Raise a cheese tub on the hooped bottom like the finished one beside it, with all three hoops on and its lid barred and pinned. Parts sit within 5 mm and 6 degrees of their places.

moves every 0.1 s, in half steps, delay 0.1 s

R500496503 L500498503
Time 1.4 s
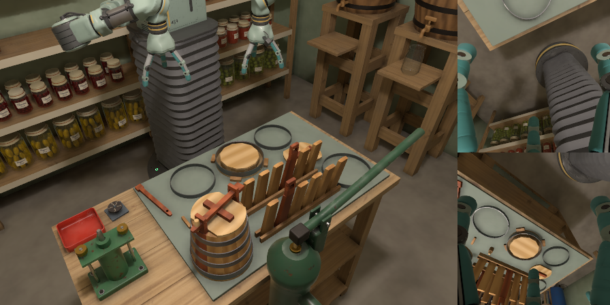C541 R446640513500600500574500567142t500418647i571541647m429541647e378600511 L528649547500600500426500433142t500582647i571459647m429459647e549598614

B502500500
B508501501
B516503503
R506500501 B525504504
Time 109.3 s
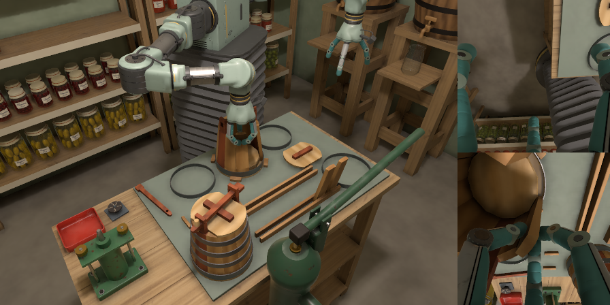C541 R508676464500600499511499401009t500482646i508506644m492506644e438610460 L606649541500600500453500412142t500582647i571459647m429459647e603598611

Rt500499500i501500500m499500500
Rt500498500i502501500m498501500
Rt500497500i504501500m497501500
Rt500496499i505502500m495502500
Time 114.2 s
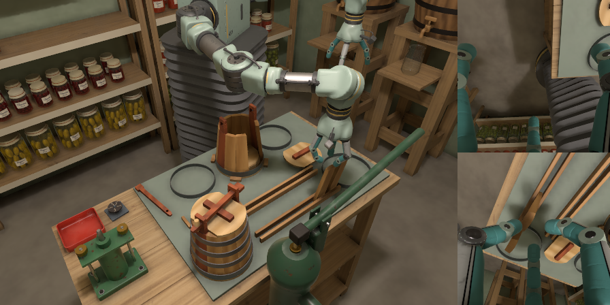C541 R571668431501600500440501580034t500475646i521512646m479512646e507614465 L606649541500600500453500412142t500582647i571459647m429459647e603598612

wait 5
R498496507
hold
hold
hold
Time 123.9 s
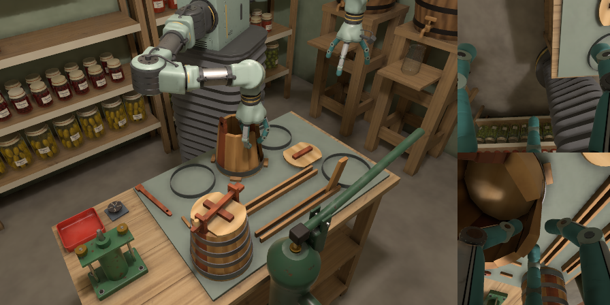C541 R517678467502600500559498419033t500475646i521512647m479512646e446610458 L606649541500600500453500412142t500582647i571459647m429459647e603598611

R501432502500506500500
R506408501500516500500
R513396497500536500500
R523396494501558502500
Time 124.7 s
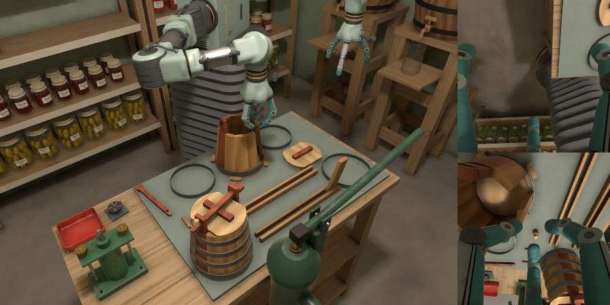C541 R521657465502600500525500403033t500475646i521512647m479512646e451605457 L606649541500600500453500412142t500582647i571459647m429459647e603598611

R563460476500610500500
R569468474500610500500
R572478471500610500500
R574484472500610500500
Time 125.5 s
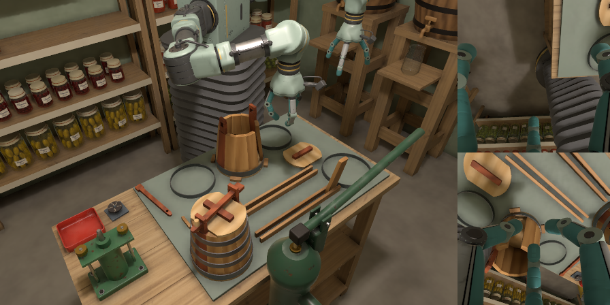C541 R544649455501600500418500442033t500475646i521512647m479512646e476603456 L606649541500600500453500412142t500582647i571459647m429459647e603598612

R580498469499608498500
R580500469500608497500
R580504469499604498500
R578508469499602498500
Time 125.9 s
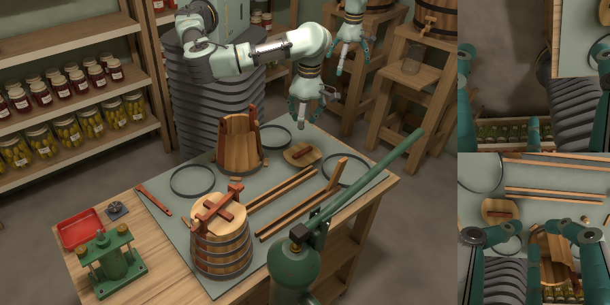C541 R555649451501600499401500488033t500475646i521512647m479512646e485604457 L606649541500600500453500412142t500582647i571459647m429459647e603598612

R574516472500596500500
R572524471500592500500
R570536473499584498500
R569550474499578498500
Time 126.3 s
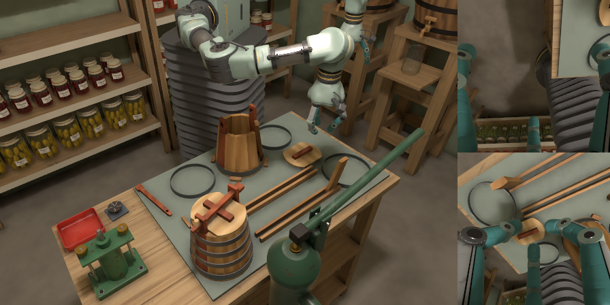C541 R568652445500600500410500545033t500475646i521512647m479512646e502606462 L606649541500600500453500412142t500582647i571459647m429459647e603598612

R567568475499570498500
R561580477499560498500
R549576481497546500500
R534564488497532500500
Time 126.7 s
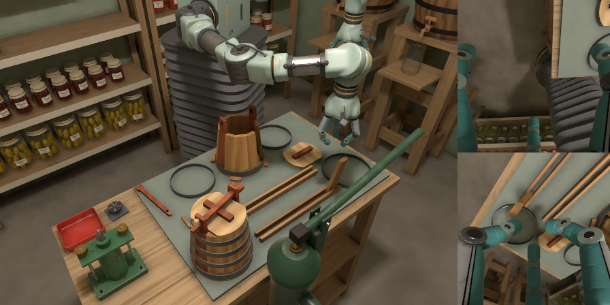C541 R577660441500600500430501571033t500475646i521512647m479512646e511610467 L606649541500600500453500412142t500582647i571459647m429459647e603598612

R519538495
hold
hold
hold
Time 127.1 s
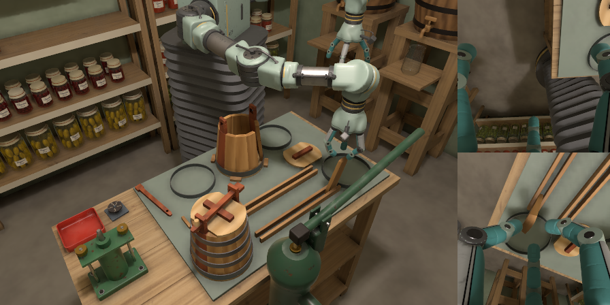C541 R582669439500600499441501580033t500475646i521512647m479512646e518614471 L606649541500600500453500412142t500582647i571459647m429459647e603598612

hold
hold
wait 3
R495496507
R495496507500502500500
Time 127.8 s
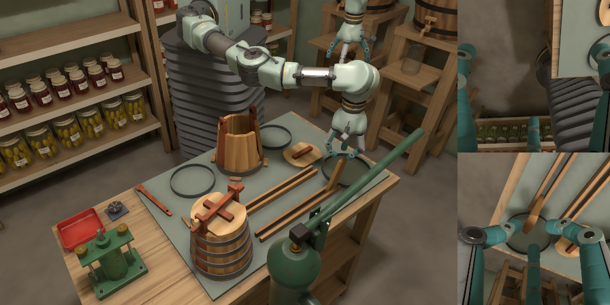C541 R582669439500600499440501580033t500475646i521512647m479512646e518614471 L606649541500600500453500412142t500582647i571459647m429459647e603598612

hold
hold
hold
R498504504
R498514504
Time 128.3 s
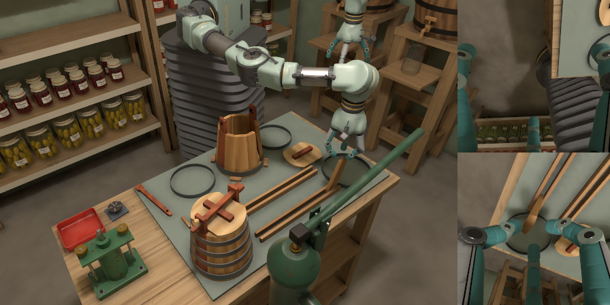C541 R582669439500600499441501581033t500475646i521512647m479512646e518614471 L606649541500600500453500412142t500582647i571459647m429459647e603598611

R498532504501500502500
R498546507
R497554505
R497550505t500504500i496498500m503498500
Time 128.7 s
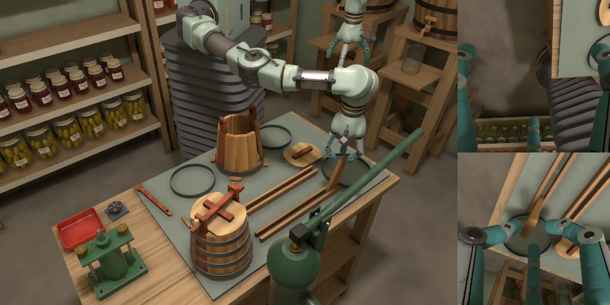C541 R582674439500600499441500581033t500475646i521512647m479512646e519617472 L606649541500600500453500412142t500582647i571459647m429459647e603598611

R497538505t500512500i489494500m509494500
R497522505m510494500
Rt500502499i497498498m503499499
Rt500504497i493495495m507496496
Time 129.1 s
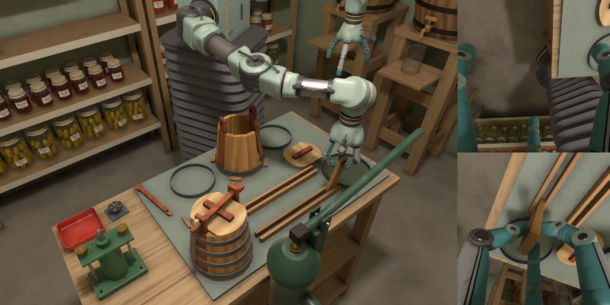C541 R582680439499600499441500581016t500484647i513509647m486508647e519620473 L606649541500600500453500412142t500582647i571459647m429459647e603598611

Rt500509495i489492493m510493494
Rt500512494i488492493m512492493
Rt500512495i491493495m508493495
Ri495492496
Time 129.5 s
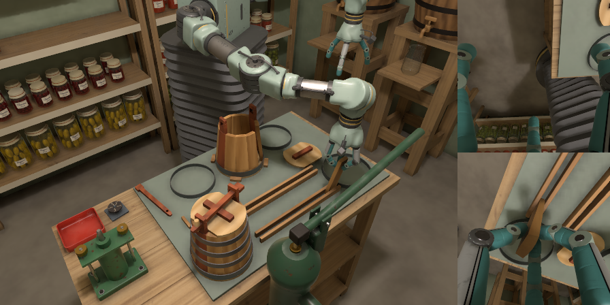C541 R582681439499600499441500581010t500483646i508507644m491507644e519620473 L606649541500600500453500412142t500582647i571459647m429459647e603598611

Rt500513494i497492497m503492497
Rt500512494i497491497m503491497
R497494505
R497484505i498490497m502490497
R497470505
R490448513500496500500
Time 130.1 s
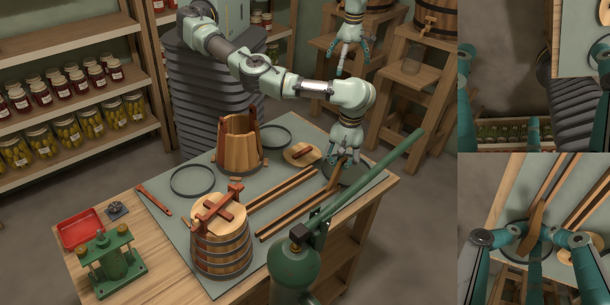C541 R582680439499600499441500581009t500483646i507507644m492507644e519620473 L606649541500600500453500412142t500582647i571459647m429459647e603598611

R482430522500492500500i500490497m501490497
R470426534502478499500
R460432542502462499500
R454452544500442500500
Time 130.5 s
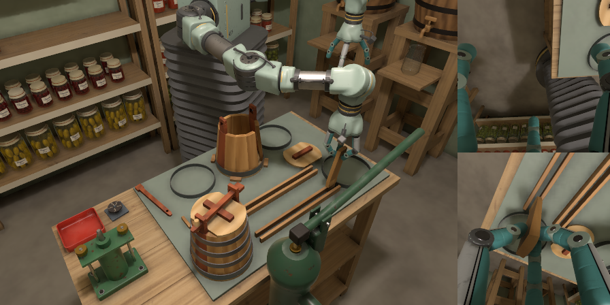C541 R580671442500600499437500577009t500483646i508506644m492506644e515616470 L606649541500600500453500412142t500582647i571459647m429459647e603598611

R454468542500426500500i501490498m500490497
R457484536500412500500
R460492529500402500500
R463496527500398500500
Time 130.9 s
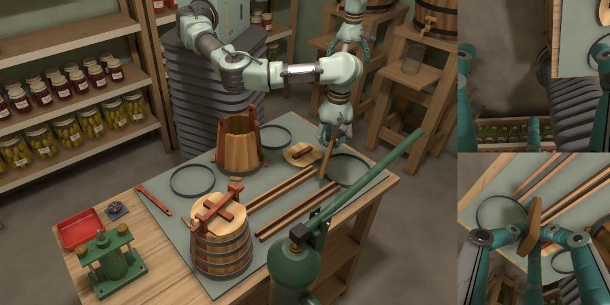C541 R573666447500600499413501548009t500483646i508506644m492506644e505614464 L606649541500600500453500412142t500582647i571459647m429459647e603598612

R461496525500396500500
R461498525500394500500
R460498524502394499500
R460498524500394500500
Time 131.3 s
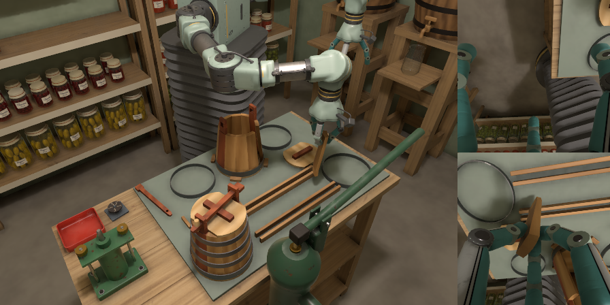C541 R568666451501600499400501496009t500483646i508506644m492506644e498612461 L606649541500600500453500412142t500582647i571459647m429459647e603598612

R462498523500394500500
R463498524500394500500t500514493m499490498
R462498523500394500500
R463498524500394500500
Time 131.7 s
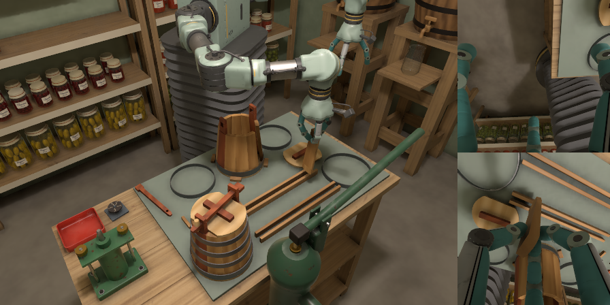C541 R562667454501600500421501438009t500483646i508506644m491506644e490610458 L606649541500600500453500412142t500582647i571459647m429459647e603598612

R462498523500394500500
R463498524500396500500
R462498523500398500500
R465498523500400500500
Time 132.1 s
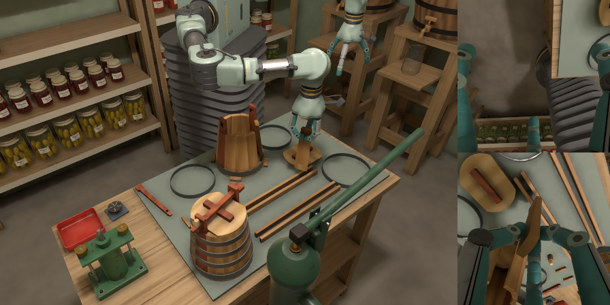C541 R556667457501600500465501406009t500483646i508506644m491506644e485608457 L606649541500600500453500412142t500582647i571459647m429459647e603598612

R465498523499402498500
R465498523499404498500
R463496521499408498500
R465498523499410498500
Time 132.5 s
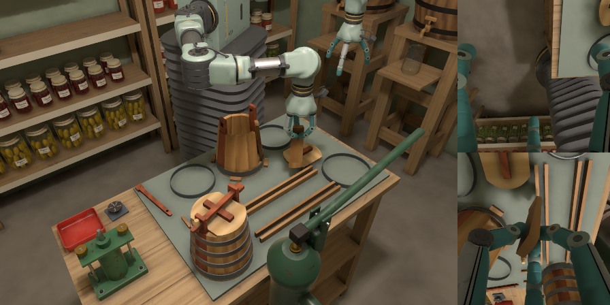C541 R552667460502600500509500400009t500483646i508506644m491506644e481606456 L606649541500600500453500412142t500582647i571459647m429459647e603598612

R465498520500414500500
R466498522499416498500
R466498522499420498500
R465498523499422498500
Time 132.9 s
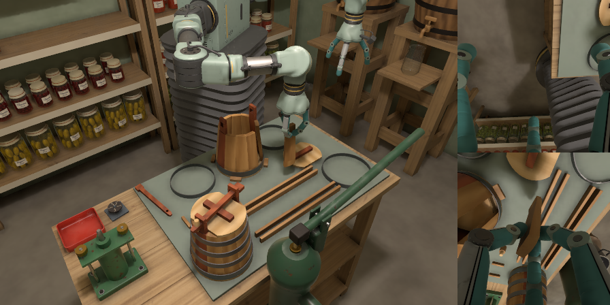C541 R546667463502600501556499417009t500483646i508506644m491506644e474605456 L606649541500600500453500412142t500582647i571459647m429459647e603598612

R465498523499426498500
R459498525497432500500
R451500529499438498500
R436504535500450500500
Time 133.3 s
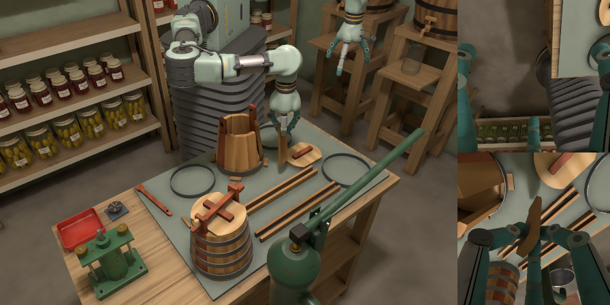C541 R541668466503600501580498440009t500483646i508506644m491506644e470604456 L606649541500600500453500412142t500582647i571459647m429459647e603598612

R425508541500460500500
R429510539500474500500
R439510533
R461506521
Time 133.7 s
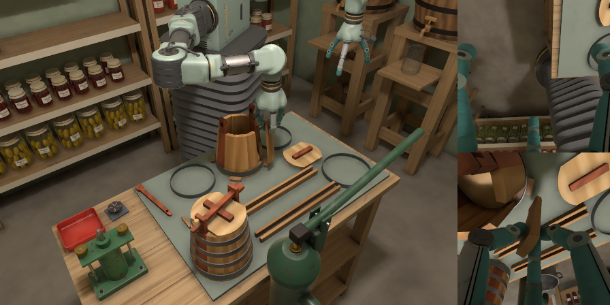C541 R531669471503600501591498458009t500483646i508506644m491506644e462605456 L606649541500600500453500412142t500582647i571459647m429459647e603598611

hold
hold
hold
hold
hold
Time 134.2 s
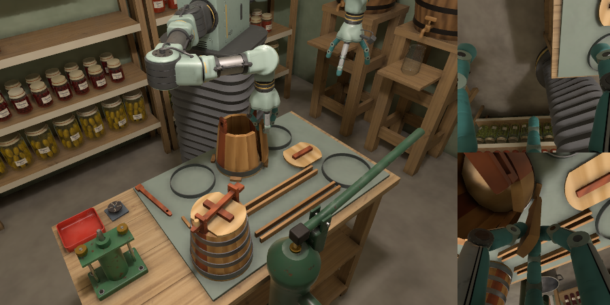C541 R528670473503600501591498459009t500483646i508506644m491506644e457606456 L606649541500600500453500412142t500582647i571459647m429459647e603598611

hold
hold
hold
R501496502
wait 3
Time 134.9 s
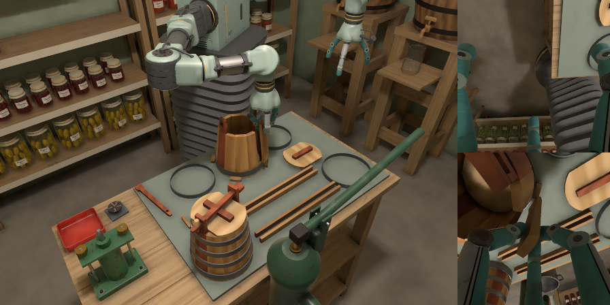C541 R528670473503600501591498459009t500483646i508506644m491506644e457606456 L606649541500600500453500412142t500582647i571459647m429459647e603598611

hold
R497498502497498500500
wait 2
R497498502497498500500
R494498505
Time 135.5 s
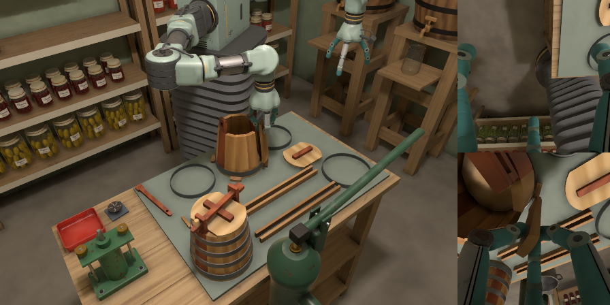C541 R528670473503600500592498460009t500483646i508506644m491506644e457606456 L606649541500600500453500412142t500582647i571459647m429459647e603598611

R488500507
R480500511
R477502513
R477504513
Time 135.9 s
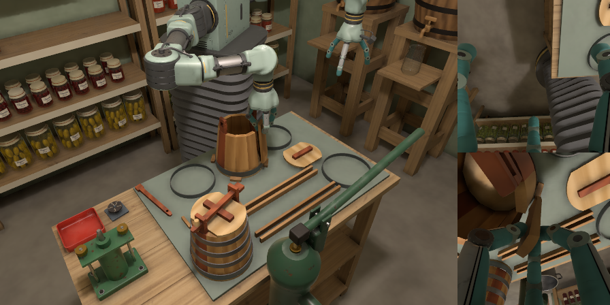C541 R526671473503600500592497460009t500483646i508506644m491506644e456606456 L606649541500600500453500412142t500582647i571459647m429459647e603598611

R480506511
R486510508500500503500
R492516506
R495522504
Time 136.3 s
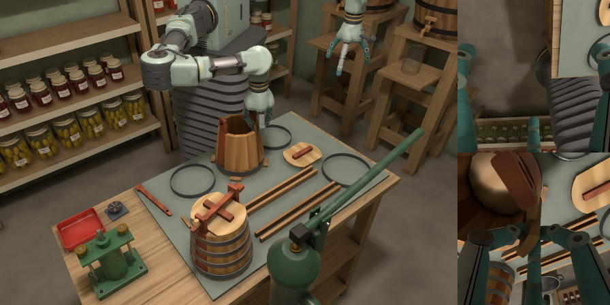C541 R523672474503600500592497460009t500483646i508506644m491506644e454607456 L606649541500600500453500412142t500582647i571459647m429459647e603598611

R498528504
R500528503
R498526504t500511495i501493499m500493498
R500516503t500504498i500498499m500498499
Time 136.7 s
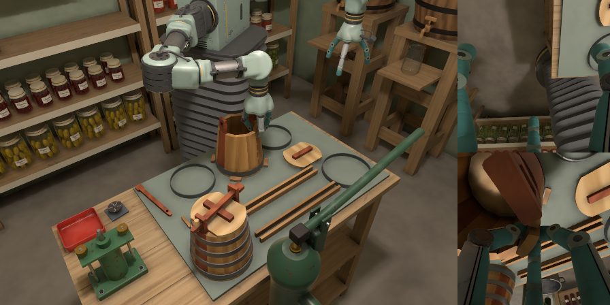C541 R523676474502600500592498461009t500483646i508506644m491506644e454608456 L606649541500600500453500412142t500582647i571459647m429459647e603598611

R500508503t500499500i501500500m499500500
R500502503t500498500i502501500m498501500
Rt500497500i504501500m497501500
Rt500496499i505502500m495502500
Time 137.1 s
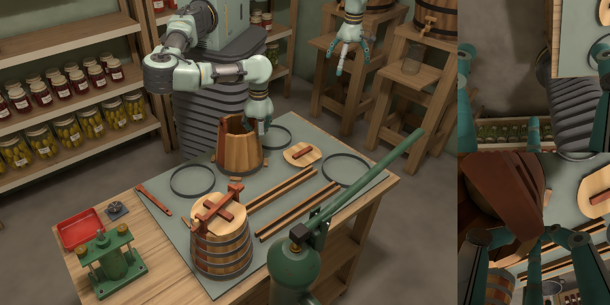C541 R523678474502600500592498460012t500480646i509507644m490507644e455609456 L606649541500600500453500412142t500582647i571459647m429459647e603598611

Rt500493500i510505502m491505502
Rt500496500i509505502m491505502
Ri508503502m492504502
hold
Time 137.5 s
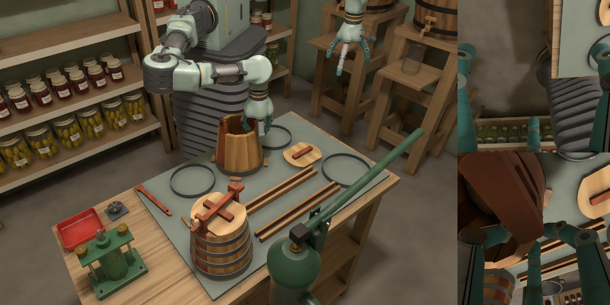C541 R523679474502600500592498460027t500475646i516511645m483511645e455609456 L606649541500600500453500412142t500582647i571459647m429459647e603598611

Ri503501501
hold
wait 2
R500486503
R500470503
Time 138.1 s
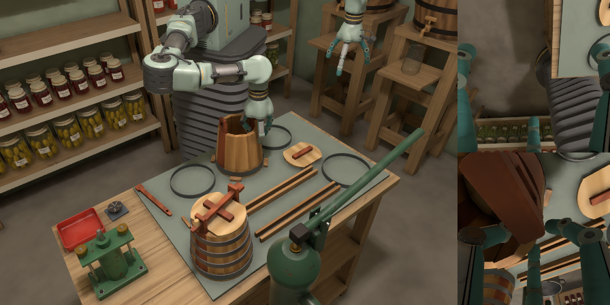C541 R523679474502600500592498460034t500475646i521512647m479513646e455609456 L606649541500600500453500412142t500582647i571459647m429459647e603598611

R498444504
R501422507
R506406518
R516398530
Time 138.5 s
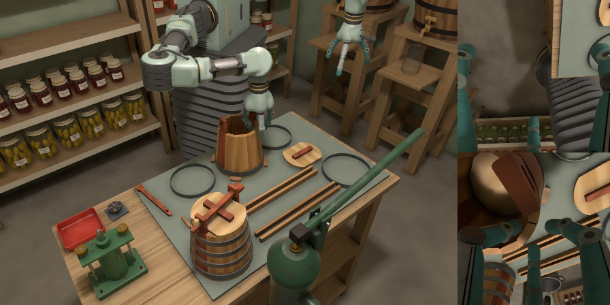C541 R523669475502600500592498460034t500475646i521512647m479513646e454606456 L606649541500600500453500412142t500582647i571459647m429459647e603598611

R527398547500500503500
R537402560
R543408568
R543416570
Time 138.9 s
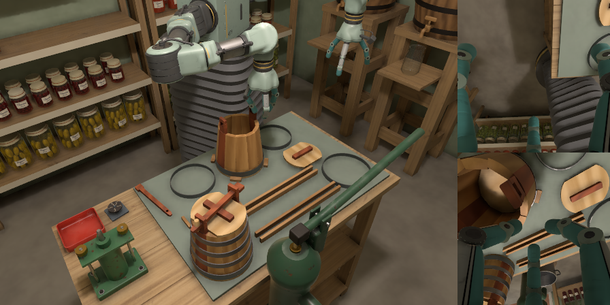C541 R528655482501600499592499461034t500475646i521513647m479513646e463600456 L606649541500600500453500412142t500582647i571459647m429459647e603598611

R537432560
R526448546
R515468529
hold
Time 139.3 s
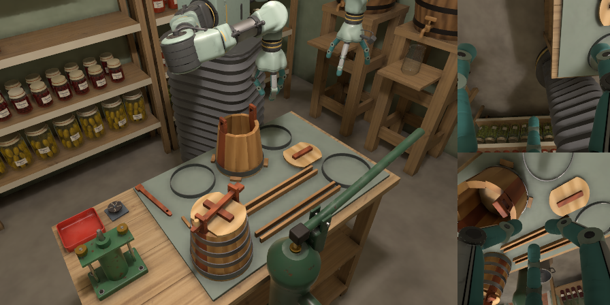C541 R533646489501600499592499461034t500475646i521513647m479513646e470595456 L606649541500600500453500412142t500582647i571459647m429459647e603598611

hold
hold
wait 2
B500499494
B500497484
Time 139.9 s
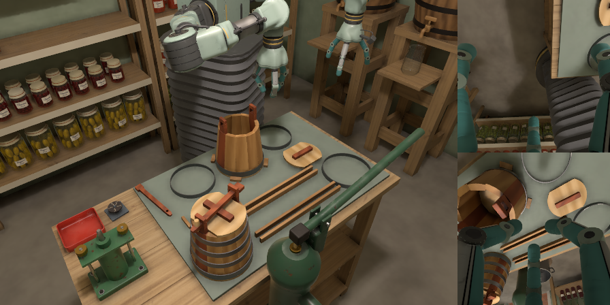C541 R533645490501600499592499460034t500475646i521513647m479513646e472594457 L606649541500600500453500412142t500582647i571459647m429459647e603598611

B499495471
B499492460
R494498499500500500500 B499490449
B499489439
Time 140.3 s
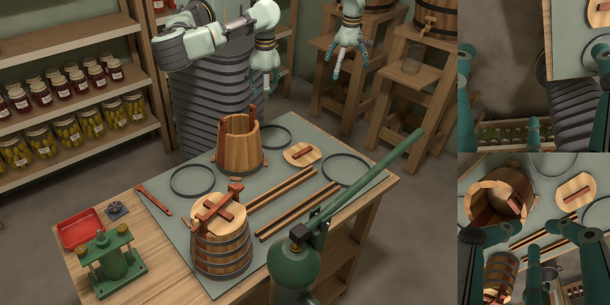C541 R523645485500600499588499453034t500475646i521513647m479513646e455594456 L599649529500600500446500416142t500582647i571459647m429459647e602598596

B498488430
B497486424
B497485419
R498496504 B497485416
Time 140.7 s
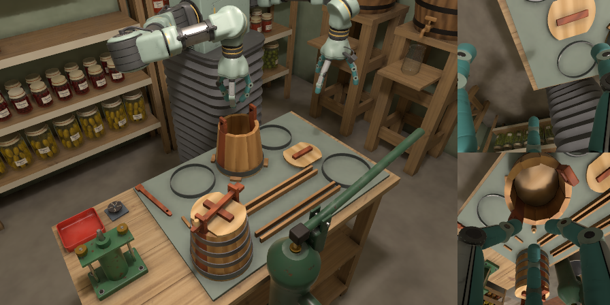C541 R500645476500600499579500438034t500475646i521513647m479513646e432594459 L583649507500600500432500426142t500582647i571459647m429459647e598598575

B498485415
B498484416
B498485419
B497486423
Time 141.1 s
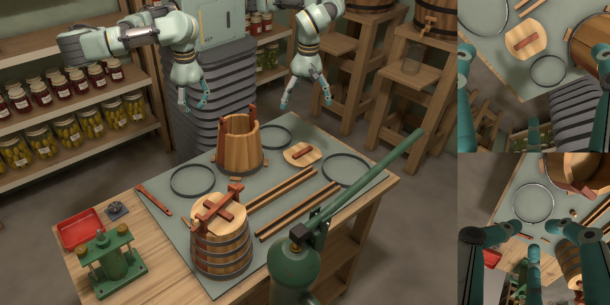C541 R462645470500600499560499420034t500475646i521513647m479513646e388594474 L550649478500600500415500447142t500582647i571459647m429459647e581598537

B498487430
B498488438
B499490448
B499493458
